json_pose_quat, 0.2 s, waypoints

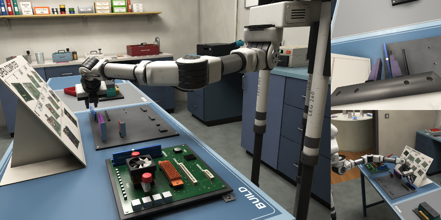R 883 -209 56, 12 -66 -74, -98 -18 0, 22. Base. Camera 805 848 335, -21 -93 -30, -97 23 -5
{"arm": {"position": [0.883, -0.209, 0.056], "rotation": [0.229, 0.719, -0.596, 0.275], "gripper": 0.022}, "base": [0.000, 0.000, 0.000]}

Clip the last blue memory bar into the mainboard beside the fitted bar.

{"arm": {"position": [0.883, -0.210, 0.049], "rotation": [0.227, 0.717, -0.598, 0.276]}}
